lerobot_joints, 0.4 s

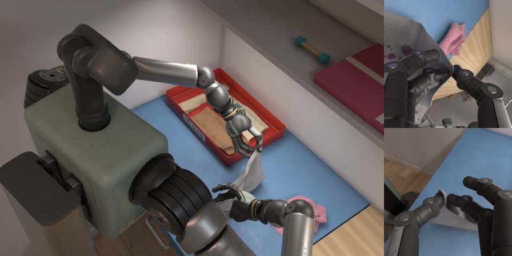R joints 6 56 -26 114 -67 18 100, 337 -129 187, -14 85 -50, 96 24 15, 0, tips 0 -11 145, 23 30 147, 0 5 143, -23 30 147. L joints 65 23 -82 77 -44 5 -109, 599 -84 185, 10 -72 -69, 41 -60 69, 0, tips 0 11 145, 23 -20 146, 0 -5 140, -23 -19 146. Torso joints 870. Base. Camera -284 -606 1349, 50 47 -73, 69 -73 1
{"right_j1.pos": 6.1, "right_j2.pos": 56.2, "right_j3.pos": -25.6, "right_j4.pos": 114.4, "right_j5.pos": -67.0, "right_j6.pos": 18.2, "right_j7.pos": 100.4, "right_grip.pos": 0, "right_thumb_x.pos": 0.0, "right_thumb_y.pos": -11.3, "right_thumb_z.pos": 145.5, "right_index_x.pos": 23.0, "right_index_y.pos": 29.6, "right_index_z.pos": 146.9, "right_middle_x.pos": 0.0, "right_middle_y.pos": 5.3, "right_middle_z.pos": 143.2, "right_ring_x.pos": -23.0, "right_ring_y.pos": 29.7, "right_ring_z.pos": 147.0, "left_j1.pos": 64.9, "left_j2.pos": 23.2, "left_j3.pos": -81.6, "left_j4.pos": 77.3, "left_j5.pos": -44.1, "left_j6.pos": 5.3, "left_j7.pos": -108.6, "left_grip.pos": 0, "left_thumb_x.pos": 0.0, "left_thumb_y.pos": 11.4, "left_thumb_z.pos": 144.9, "left_index_x.pos": 23.0, "left_index_y.pos": -20.1, "left_index_z.pos": 146.2, "left_middle_x.pos": 0.0, "left_middle_y.pos": -5.3, "left_middle_z.pos": 140.2, "left_ring_x.pos": -23.0, "left_ring_y.pos": -19.3, "left_ring_z.pos": 146.2, "t1.pos": 870.0, "forward.pos": 0.0, "left.pos": 0.0, "turn_left.pos": 0.0}

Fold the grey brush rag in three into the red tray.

{"right_j1.pos": 5.6, "right_j2.pos": 56.9, "right_j3.pos": -25.6, "right_j4.pos": 113.2, "right_j5.pos": -66.9, "right_j6.pos": 19.0, "right_j7.pos": 98.8, "right_grip.pos": 0, "right_thumb_x.pos": 0.0, "right_thumb_y.pos": -7.4, "right_thumb_z.pos": 143.7, "right_index_x.pos": 23.0, "right_index_y.pos": 29.6, "right_index_z.pos": 146.9, "right_middle_x.pos": 0.0, "right_middle_y.pos": -2.3, "right_middle_z.pos": 139.5, "right_ring_x.pos": -23.0, "right_ring_y.pos": 30.5, "right_ring_z.pos": 147.6, "left_j1.pos": 63.5, "left_j2.pos": 21.7, "left_j3.pos": -82.6, "left_j4.pos": 75.5, "left_j5.pos": -43.3, "left_j6.pos": 3.2, "left_j7.pos": -107.7, "left_grip.pos": 0, "left_thumb_x.pos": 0.0, "left_thumb_y.pos": 8.3, "left_thumb_z.pos": 143.8, "left_index_x.pos": 23.0, "left_index_y.pos": -20.0, "left_index_z.pos": 146.2, "left_middle_x.pos": 0.0, "left_middle_y.pos": 1.8, "left_middle_z.pos": 136.5, "left_ring_x.pos": -23.0, "left_ring_y.pos": -19.2, "left_ring_z.pos": 146.2, "t1.pos": 870.1, "forward.pos": 0.0, "left.pos": 0.0, "turn_left.pos": 0.0}
